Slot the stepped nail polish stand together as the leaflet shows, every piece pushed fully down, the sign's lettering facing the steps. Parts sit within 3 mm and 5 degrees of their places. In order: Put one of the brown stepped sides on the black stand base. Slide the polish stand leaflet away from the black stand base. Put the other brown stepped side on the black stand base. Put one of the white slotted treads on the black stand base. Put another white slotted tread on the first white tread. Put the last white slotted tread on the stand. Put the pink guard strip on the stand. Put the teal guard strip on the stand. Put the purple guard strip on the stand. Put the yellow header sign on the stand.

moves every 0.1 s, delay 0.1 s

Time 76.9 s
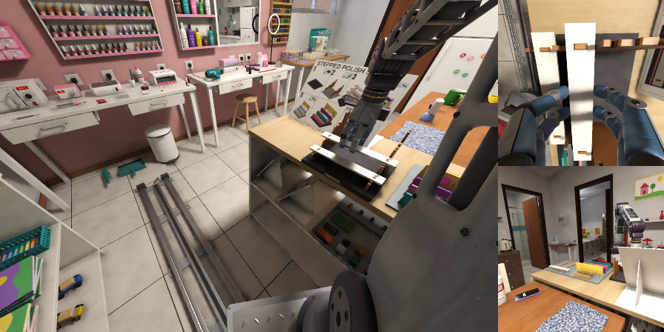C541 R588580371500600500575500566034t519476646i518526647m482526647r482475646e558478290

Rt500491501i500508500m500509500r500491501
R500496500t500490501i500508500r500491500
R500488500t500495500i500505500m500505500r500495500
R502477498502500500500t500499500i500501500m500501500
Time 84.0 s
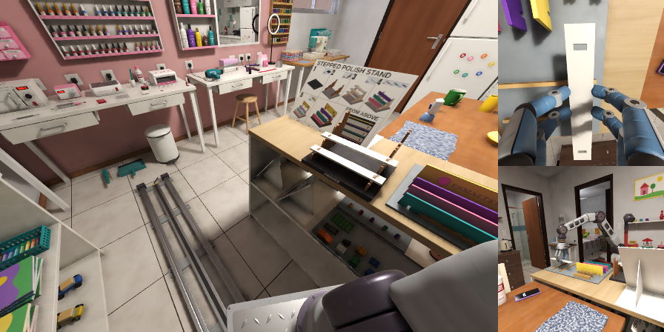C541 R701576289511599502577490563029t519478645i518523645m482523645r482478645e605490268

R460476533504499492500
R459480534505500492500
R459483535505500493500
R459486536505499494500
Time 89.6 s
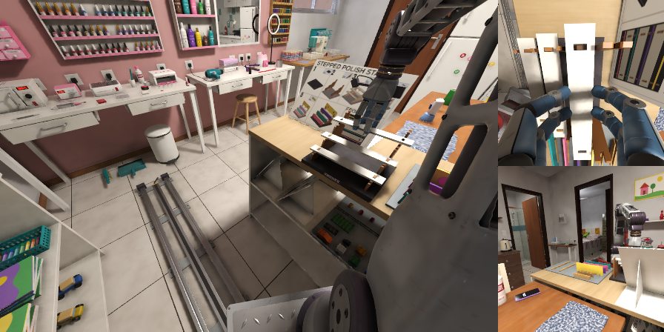C541 R598569380501600498575500566029t519478645i518523645m482523645r482478645e563481297

R501503501
hold
hold
hold
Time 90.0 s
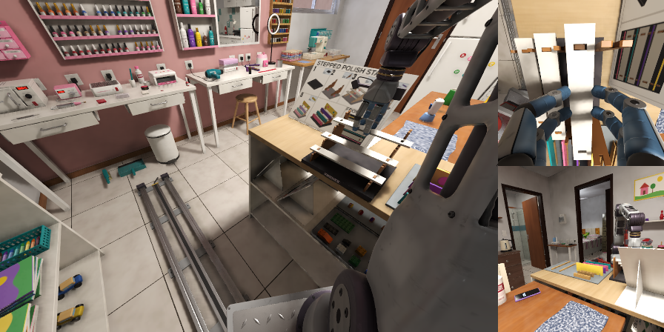C541 R599570380500600499575500566029t519478645i518523645m482523645r482478645e563481297

R499499500
R499498500
hold
R500501500
hold
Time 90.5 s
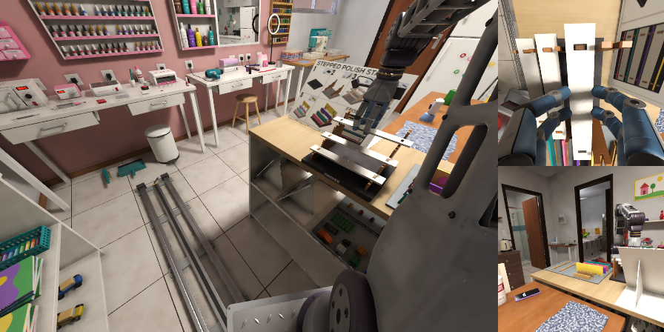C541 R599569380500600499575500566029t519478645i518523645m482523645r482478645e563481297

hold
hold
R500501500
R500502500
R500503500
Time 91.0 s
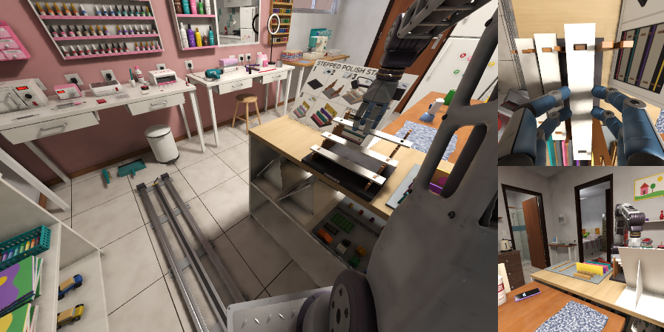C541 R599570380500600499575500566029t519478645i518523645m482523645r482478645e563481297

R500503500
hold
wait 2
R500501500
R500503500
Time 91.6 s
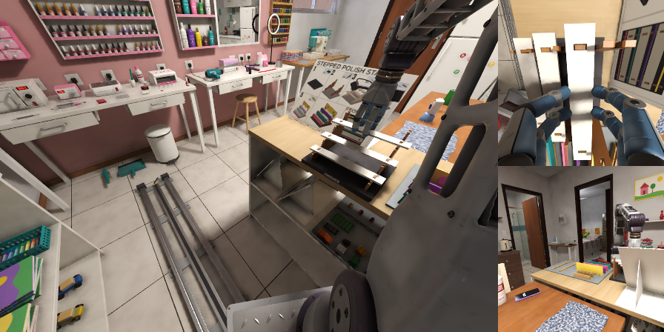C541 R599571381500600499575500566029t519478645i518523645m482523645r482478645e563481297

R500504500
R500503500
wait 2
Rt500516494i500475490m500475490r500524490
R500500500t500501500i500499500m500499500r500501500
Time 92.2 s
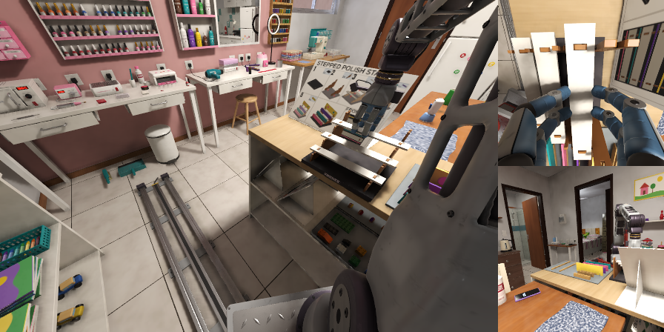C541 R599572381500600499575500566030t519477645i518524645m482523646r482477646e563481298

Rt500499500i500500501m500500501r500500501
Ri500501500m500501500r500499500
Rt500500499
Rt500500499i500500499m500500499r500500499
Rt500496500i500504500m500504500r500496500
Rt500491501i500507500m500508500r500492500
R500495500501500500500i500508501m500508501r500492501
R500486500t500495501i500505501m500505501
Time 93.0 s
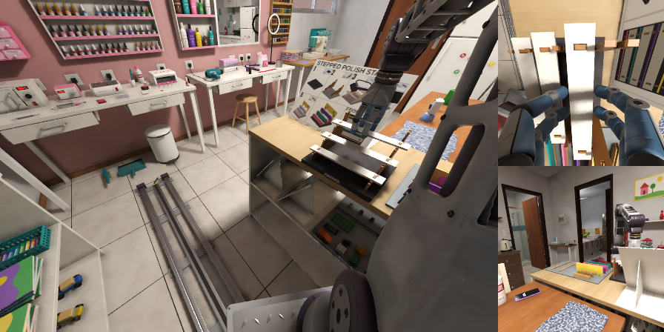C541 R599572380500600499575500566040t519472645i518528646m482528646r482472646e563481298

R503476494503500499500t500499501i500502501r500498501
R508470484507500497500
R514470470512501494500
R520479458514501492500
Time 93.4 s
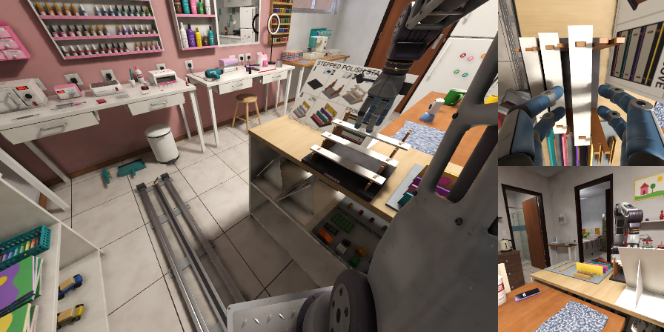C541 R600563378502600504575495566050t519467647i518533647m482533647r482467647e562478291

R524489450514501491500
R525498448511501491500
R525503448507501493500
R526506449502501495500
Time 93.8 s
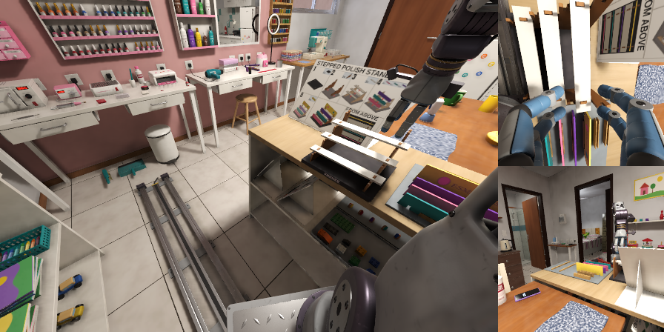C541 R610558359514596523575474562050t519467647i518533647m482533647r482467647e553472267

R526508449497501498500
R526511450493501500500
R526514452490501504500
R526518453487501507500
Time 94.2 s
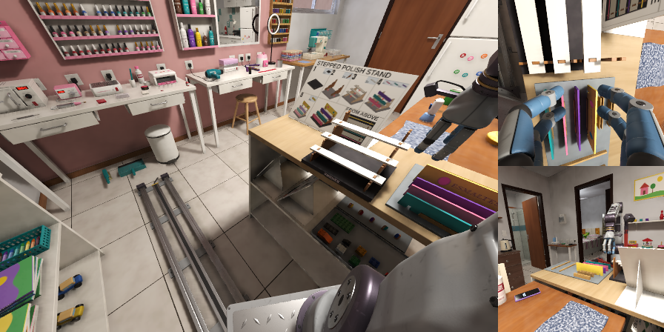C541 R621561338518596522574472561050t519467647i518533647m482533647r482467647e549471258

R524524458487501510500
R521529464489501510500
R516530474491501509500
R509527485494501506500
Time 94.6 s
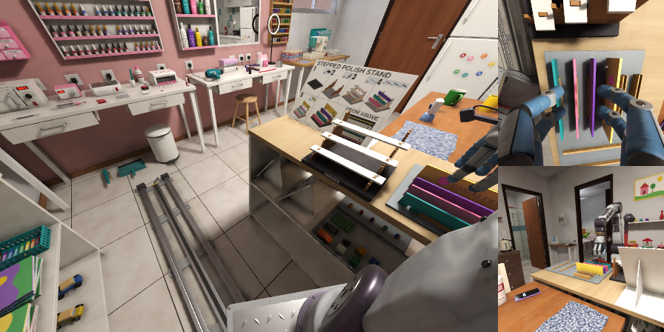C541 R630570320506600506577491563050t519467647i518533647m482533647r482467647e557471263

R504521494496500503500
R501515498498500501500
R500509500
hold
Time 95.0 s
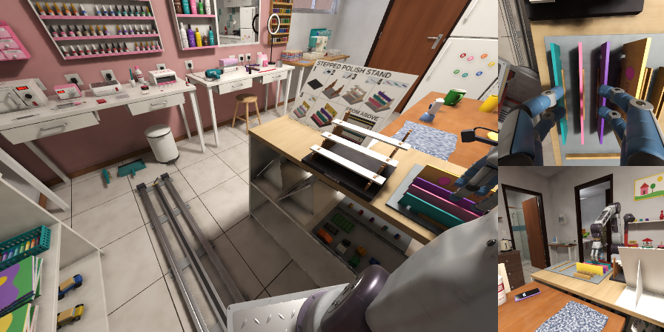C541 R633580316500600500578500563050t519467647i518533647m482533647r482467647e564473267

hold
hold
R500506500t500504500i500496500m500496500r500504500
R501512499t500505500i500495500m500495500r500506500
R501517499t500505500i500495500m500495500
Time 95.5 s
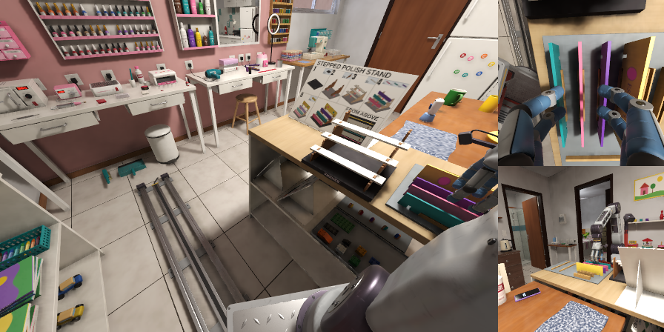C541 R633581316500600500578500563049t519468647i518533647m482533647r482468647e565473268

R501518500t500505500i500495500m500494500r500506500
R500516500t500505500i500495500m500494500r500506500
R500512500t500505500i500495500m500494500r500506500
R500506500t500505500i500495500m500494500r500506500
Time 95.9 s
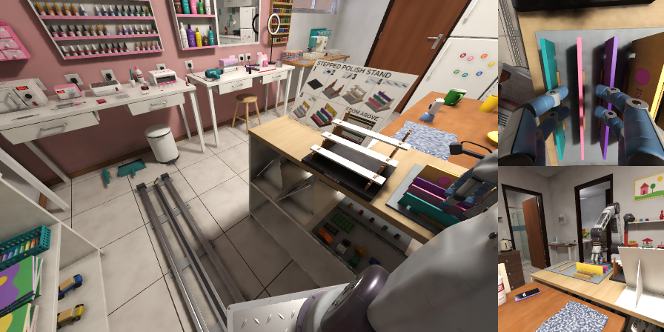C541 R633588316500600500578500563036t519475647i518526647m482526647r482475647e568474270

Rt500505500i500495500m500494500r500506500
Rt500505500i500495500m500494500r500506500
Rt500505500i500495500m500494500r500506500
Rt500505500i500495500m500494500r500506500
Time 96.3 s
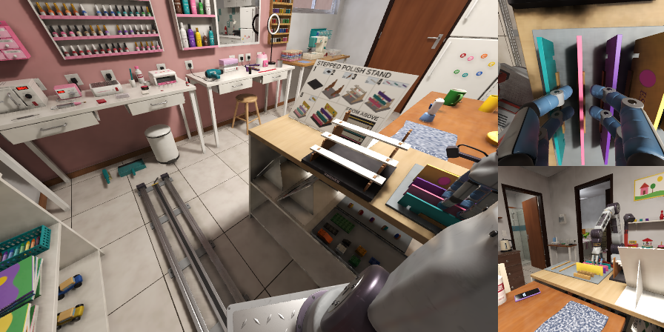C541 R633590316500600500578500563024t519481647i518521647m482519647r482482647e569474270

Rt500505500i500495500m500494500r500506500
Rt500505500i500495500m500494500r500506500
Rt500505500i500495500m500494500r500506500
Rt500505500i500495500m500494500r500506500
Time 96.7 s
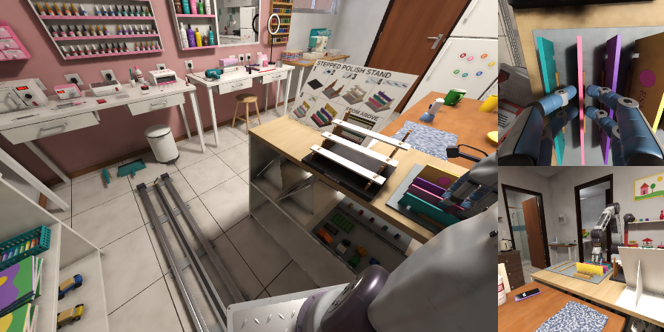C541 R633590316500600500578500563012t519487647i518515647m482512647r482488647e569474270

Rt500505500i500495500m500494500r500506500
Rt500505500i500495500m500499499r500501499
Rt500500499i500497500
R500499500t500513493i500482491m500478489r500521489
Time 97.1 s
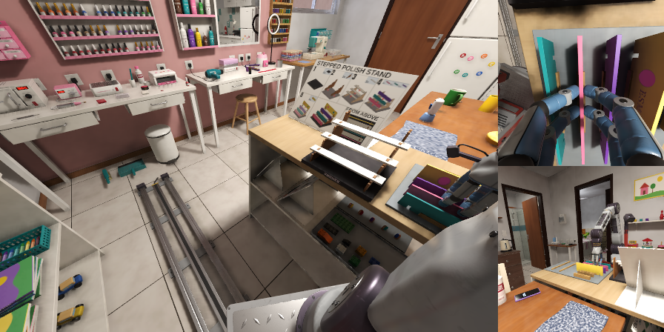C541 R633590316500600500578500563003t519492648i518511647m482511648r482491648e568474270

R500492500t500524485i500466478m500462476r500537476
R500482500t500533477i500457465m500453463r500547463
R498470501502500498500t500532478i500458466m500454464
R495461503504500495500t500531479i500458467r500545464
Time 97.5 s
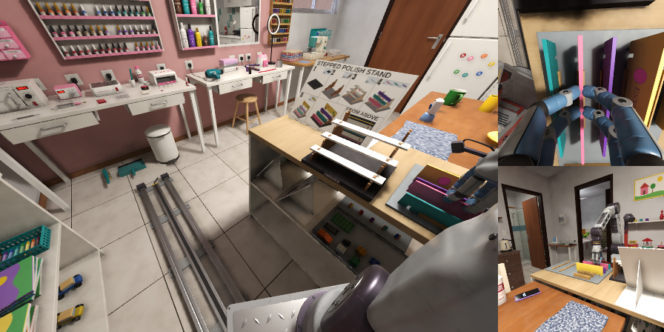C541 R633585316501600500578499563000t519493645i518508646m482508647r482493646e567474269

R486455508506500491500
R477456515508499490500
R467464521510499490500
R460475526511499492500
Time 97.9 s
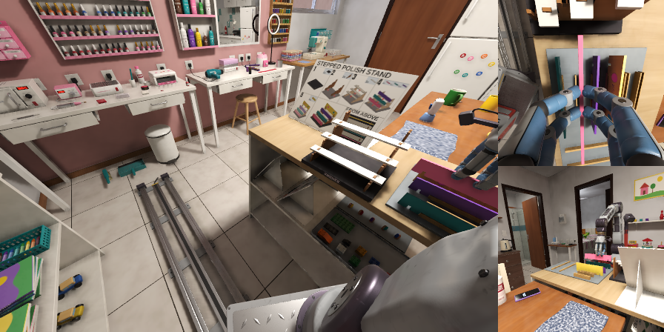C541 R626567320513599510576484563000t519494645i518508646m482508647r482493646e552471260

R455486530509499496500
R454494532507499500500
R454502533505499502500
R454506533503499504500
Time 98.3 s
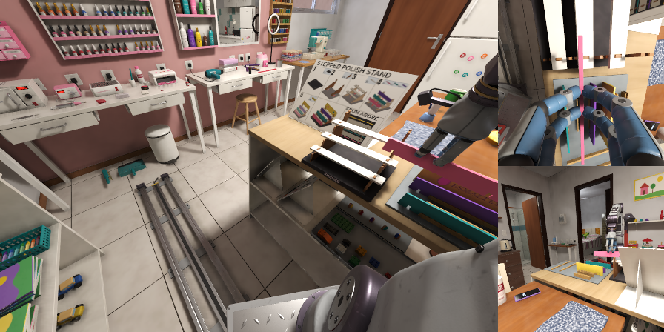C541 R608561333518596522574472561000t519494645i518508646m482508646r482493646e542471250

R454510533499499506500
R454511533495499508500
R454513533492499508500
R456514533490499507500
